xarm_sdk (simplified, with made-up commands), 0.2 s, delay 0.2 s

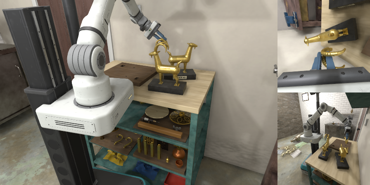R 234 623 234, 77 1 -64, -64 -1 -77, 12. Base. Camera 451 -588 497, -28 84 -46, 96 29 -6
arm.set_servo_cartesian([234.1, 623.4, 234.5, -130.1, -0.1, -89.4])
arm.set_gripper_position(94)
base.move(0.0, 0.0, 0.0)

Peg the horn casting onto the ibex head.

arm.set_servo_cartesian([322.8, 611.8, 283.7, -129.5, 0.1, -81.3])
arm.set_gripper_position(0)
base.move(0.1, 0.0, 0.0)
